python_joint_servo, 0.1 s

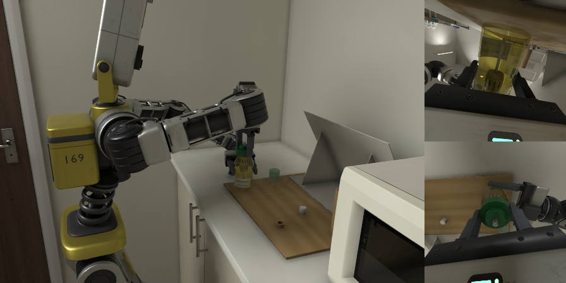R joints 104 8 -97 74 -75 89 -118, 478 10 1064, 0 1 -100, -6 100 1, 57. L joints 82 26 -114 62 8 70 -116, 476 0 990, -31 -94 -14, 95 -31 0, 68. Torso joints 444. Base. Camera -68 -926 1428, 39 87 -30, 91 -41 1
right.servo_j([1.821, 0.141, -1.687, 1.293, -1.308, 1.558, -2.066])
right.gripper.move(0.057)
left.servo_j([1.428, 0.446, -1.983, 1.089, 0.134, 1.215, -2.030])
left.gripper.move(0.068)
torso.move(0.444)
base.move(0.000, 0.000, 0.000)

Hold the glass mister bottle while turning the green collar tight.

right.servo_j([1.826, 0.131, -1.694, 1.282, -1.304, 1.565, -1.998])
right.gripper.move(0.051)
left.servo_j([1.428, 0.447, -1.984, 1.089, 0.134, 1.216, -2.031])
left.gripper.move(0.058)
